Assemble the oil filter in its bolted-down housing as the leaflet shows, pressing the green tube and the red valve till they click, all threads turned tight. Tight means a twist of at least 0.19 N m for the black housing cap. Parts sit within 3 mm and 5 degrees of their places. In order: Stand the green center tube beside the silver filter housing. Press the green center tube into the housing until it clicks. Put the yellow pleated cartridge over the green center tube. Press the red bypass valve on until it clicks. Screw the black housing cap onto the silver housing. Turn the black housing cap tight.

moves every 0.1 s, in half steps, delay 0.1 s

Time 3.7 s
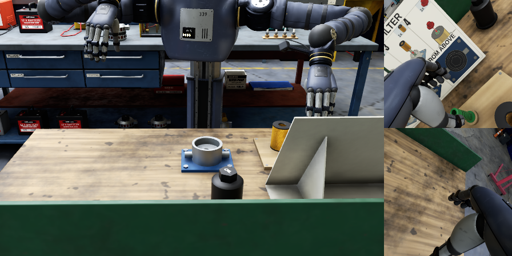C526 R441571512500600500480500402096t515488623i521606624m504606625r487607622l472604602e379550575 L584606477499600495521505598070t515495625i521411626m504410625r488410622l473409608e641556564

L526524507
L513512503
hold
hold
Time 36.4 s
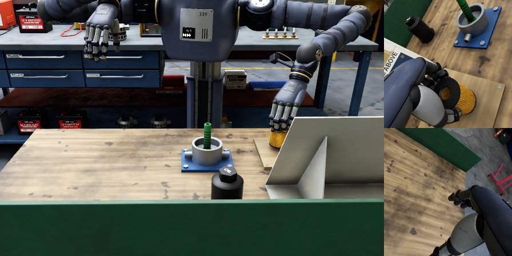C526 R441571512500600500480500402096t515488623i521606624m504606625r487607622l472604602e379550575 L567618495500600500563500577049t515483624i521419626m504419625r487426622l473424609e641556565

L428436479e476520436
L416436474e465518419
L408438472e453520408
L405442472
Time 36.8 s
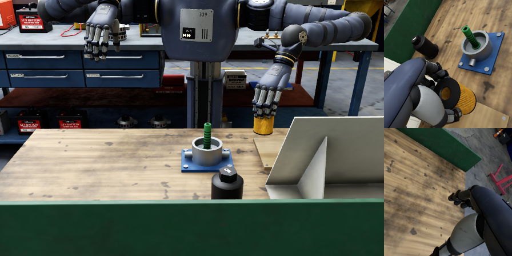C526 R440571512500600500480500402096t515488623i521606624m504606625r487607622l472604602e379550574 L550604490500600500563500577049t515483624i521419626m504419625r487427622l473425609e634560549

L405446472
L403450471
L400456471
L400464471
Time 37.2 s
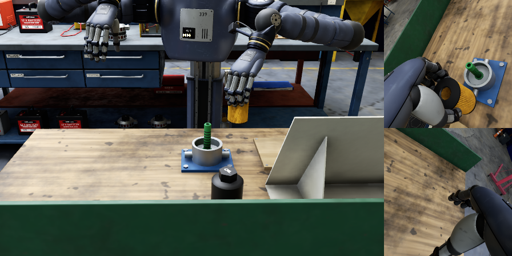C526 R441571512500600500480500402096t515488623i521606624m504606625r487607622l472604602e379550575 L529594483500600500563500577049t515483624i521419626m504419625r487427622l473425609e618562529

L412478476
L429494480e438492456
L455508487e459498474
L477516493
